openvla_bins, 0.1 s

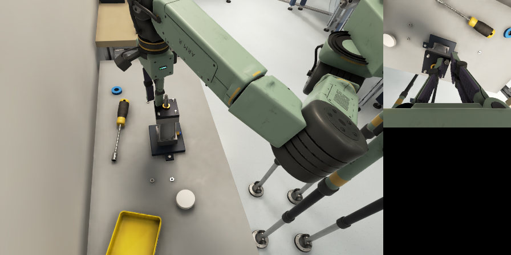R -90 -80 591, -8 62 78, -49 -71 51, 16. Base. Camera 584, 8 -62 -78

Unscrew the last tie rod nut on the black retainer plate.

128 128 128 125 155 161 33 128 128 128
